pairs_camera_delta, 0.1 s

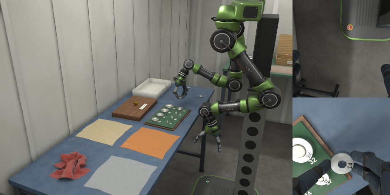R 250 -10 1987, 4 92 40, 84 -25 48, 29, tips 0 -23 145, 12 23 146, -12 23 146. L 371 286 1639, -14 86 49, 87 35 -36, 126, tips 0 75 145, 12 -74 147, -12 -74 147. Base. Camera 1690, -1 -93 -38

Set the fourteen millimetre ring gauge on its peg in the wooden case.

R: position x=-16 y=+20 z=-52 rotation rx=-0.6 ry=-7.6 rz=-2.5 grip=-15 thumb thumb_x=+0 thumb_y=+11 thumb_z=-3 index index_x=+0 index_y=-10 index_z=-3 middle middle_x=+0 middle_y=-10 middle_z=-3 | L: position x=+0 y=+0 z=+0 | base forward=+0 left=+0 turn_left=+0.0
